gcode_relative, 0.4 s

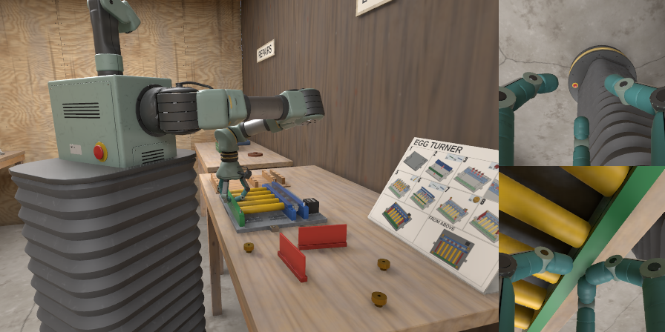R 347 -134 40, 1 0 -100, -71 71 -1, 11, tips 0 -18 132, 6 9 128, -6 9 129. L 340 302 163, 0 0 -100, 78 -63 0, 54, tips 0 35 147, 31 -18 147, -31 -18 147. Base. Camera -498 -728 387, 83 51 -21, 52 -86 -2

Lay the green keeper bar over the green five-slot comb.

T1 G91 G1 X0.0 Y0.0 Z0.0 A0.0 B0.0 C0.0 S15.6
T1 M100 (thumb) 0.0 -20.8 12.4
T1 M100 (index) 14.0 13.1 12.7
T1 M100 (middle) -15.0 13.1 13.2
